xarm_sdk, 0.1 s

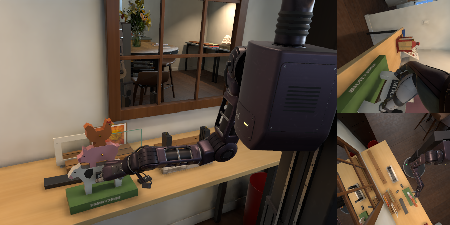R 478 -230 114, 28 -64 -72, 93 36 4, 50, tips 12 -3 105, 12 82 105, 5 37 62, -9 35 54, -18 33 49. Base. Camera 336 542 684, -7 -93 -37, -100 5 6
arm.set_servo_cartesian([478.2, -229.8, 113.7, 176.6, 44.0, 109.0])
arm.set_gripper_position(525)
arm.move_thumb(12.4, -3.3, 104.6)
arm.move_index(12.2, 81.5, 105.1)
arm.move_middle(5.3, 36.6, 61.8)
arm.move_ring(-8.8, 34.6, 54.5)
arm.move_little(-18.3, 33.1, 49.2)
base.move(0.0, 0.0, 0.0)

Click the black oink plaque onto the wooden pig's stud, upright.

arm.set_servo_cartesian([445.6, -227.1, 111.7, 173.7, 38.9, 100.1])
arm.set_gripper_position(527)
arm.move_thumb(12.4, -3.2, 104.6)
arm.move_index(12.1, 81.7, 105.7)
arm.move_middle(5.3, 36.6, 61.9)
arm.move_ring(-8.8, 34.5, 54.6)
arm.move_little(-17.3, 33.1, 50.2)
base.move(-0.2, -0.1, 0.0)
